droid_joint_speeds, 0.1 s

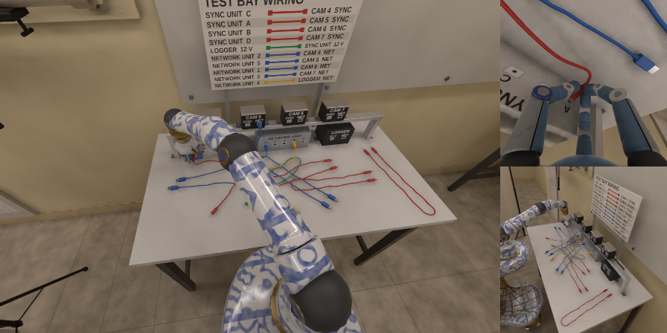R joints -19 67 28 46 -35 64 -54, 663 309 849, 19 -1 -98, -12 99 -3, 5, tips 0 -15 146, 6 6 144, -6 7 144. Torso joints 505. Base. Head -8 50. Camera 17 140 1525, 64 -9 -77, -14 -99 0

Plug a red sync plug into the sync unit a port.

[0.03, -0.39, -0.17, 0.84, -0.27, -0.75, 0.26, 1.00, 0.000, 0.000, 0.000, 0.000, 0.000, 0.000, 0.000, 0.000, 0.000, -0.001, 0.000, 0.000, 0.00, 0.00, 0.00]
